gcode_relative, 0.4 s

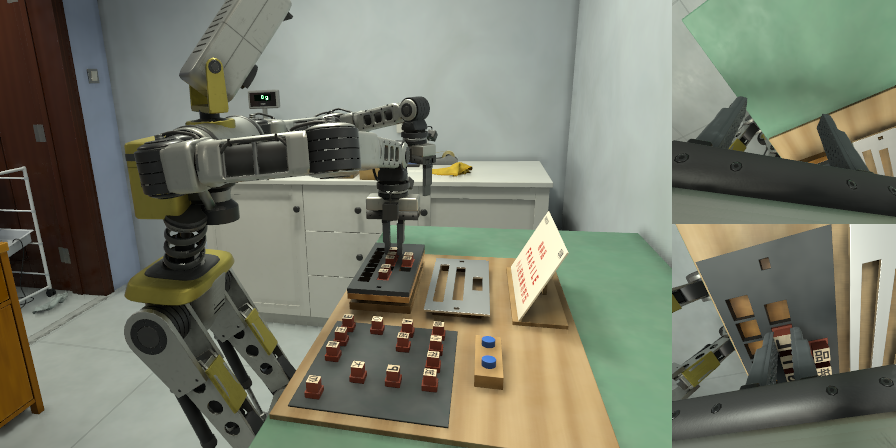R 420 43 78, 0 0 -100, 100 -8 0, 16. L 455 323 153, 0 0 -100, 70 -71 0, 80. Base. Camera 505 -1027 448, -19 94 -28, 98 18 -5

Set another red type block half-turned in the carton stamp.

T1 G91 G1 X-0.1 Y-0.2 Z-0.9 A0.0 B0.0 C0.0 S26.2
